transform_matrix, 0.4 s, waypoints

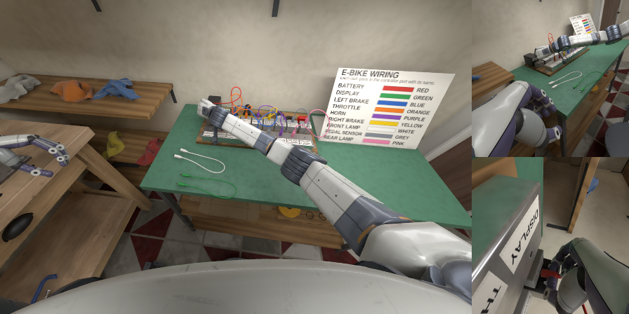R 777 82 71, 84 -24 -49, 31 95 6, 0, tips 14 36 106, 18 57 108, 7 45 63, -10 43 56, -22 42 51. L 389 479 184, -25 -49 -84, -75 64 -15, 24, tips 15 -28 124, 21 -66 125, 4 -66 125, -12 -67 122, -27 -69 109. Base. Camera 123 -4 538, 61 -3 -79, -5 -100 0
right matrix: -0.453 0.312 0.835 0.777 0.207 0.948 -0.241 0.082 -0.867 0.064 -0.494 0.071; gripper: 0.000; thumb: 0.014 0.036 0.106; index: 0.018 0.057 0.108; middle: 0.007 0.045 0.063; ring: -0.010 0.043 0.056; little: -0.022 0.042 0.051
left matrix: -0.613 -0.750 -0.247 0.389 -0.590 0.643 -0.488 0.479 0.525 -0.154 -0.837 0.184; gripper: 0.024; thumb: 0.015 -0.028 0.124; index: 0.021 -0.066 0.125; middle: 0.004 -0.066 0.125; ring: -0.012 -0.067 0.122; little: -0.027 -0.069 0.109
base: 0.000 0.000 0.000

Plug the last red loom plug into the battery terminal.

right matrix: -0.461 0.316 0.829 0.778 0.198 0.948 -0.251 0.080 -0.865 0.048 -0.499 0.058; thumb: 0.020 0.054 0.096; index: 0.023 0.038 0.095; middle: 0.007 0.044 0.063; ring: -0.010 0.044 0.055
left matrix: -0.609 -0.755 -0.244 0.390 -0.598 0.639 -0.484 0.479 0.521 -0.149 -0.841 0.183; gripper: 0.023
